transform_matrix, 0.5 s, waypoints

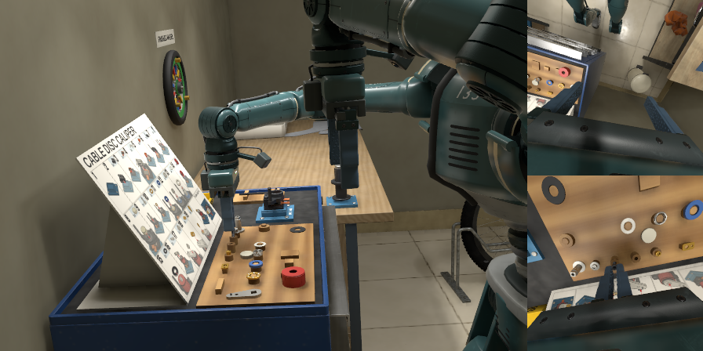R 513 -224 54, -1 0 -100, 7 100 0, 8. L 326 183 263, 0 0 -100, 0 100 0, 110. Base. Camera 419 953 466, 1 -97 -26, -100 1 -8
right matrix: -0.997 0.071 -0.008 0.513 0.071 0.997 0.004 -0.224 0.008 0.004 -1.000 0.054; gripper: 0.008
left matrix: -1.000 0.000 0.001 0.326 0.000 1.000 0.001 0.183 -0.001 0.001 -1.000 0.263; gripper: 0.110
base: 0.000 0.000 0.000

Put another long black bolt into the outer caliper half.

right matrix: -0.997 0.079 -0.005 0.492 0.079 0.997 0.005 -0.284 0.005 0.004 -1.000 0.113; gripper: 0.000
left matrix: -1.000 0.000 0.001 0.326 0.000 1.000 0.000 0.184 -0.001 0.000 -1.000 0.263
